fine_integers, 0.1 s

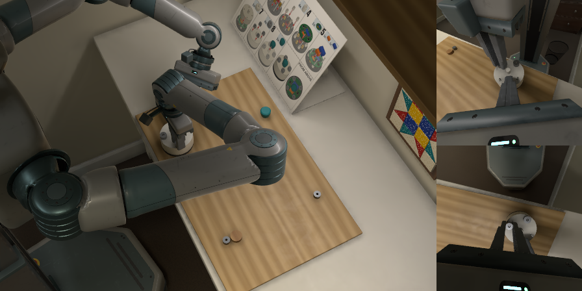R 457 -44 72, 0 0 -100, 12 99 0, 19. L 507 6 73, -64 -31 -70, -43 90 0, 0. Base. Camera 34 -846 1534, 30 42 -86, 79 -61 -2
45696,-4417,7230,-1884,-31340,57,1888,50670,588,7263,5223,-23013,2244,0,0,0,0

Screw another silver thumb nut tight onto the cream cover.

45708,-4399,7196,-11468,-29202,49,1295,50642,679,6870,5260,-23075,2196,0,0,0,1
